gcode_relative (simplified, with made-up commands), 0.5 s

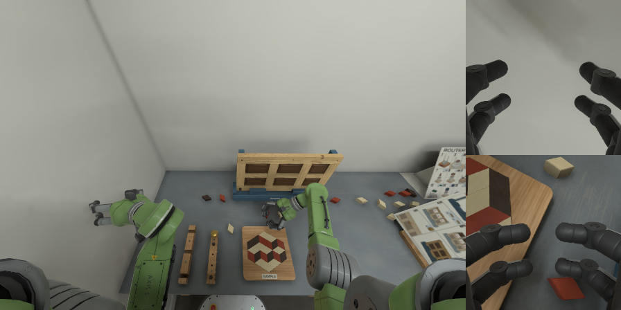R 432 -156 79, -11 71 -69, 89 39 25, 20, tips 18 -18 130, 18 18 130, -18 18 131, -18 -18 130. L 358 364 370, 39 83 -40, -70 55 45, 66, tips 19 41 146, 18 -41 147, -18 -41 146, -18 41 146. Base. Head 0 45. Camera 113 0 826, 71 0 -71, 0 -100 0

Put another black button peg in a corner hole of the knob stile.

T1 G91 G1 X-39.4 Y105.5 Z-9.3 A-13.8 B3.1 C20.5 S19.9
T2 G91 G1 X0.1 Y0.4 Z-0.1 A0.0 B0.0 C0.0 S65.8
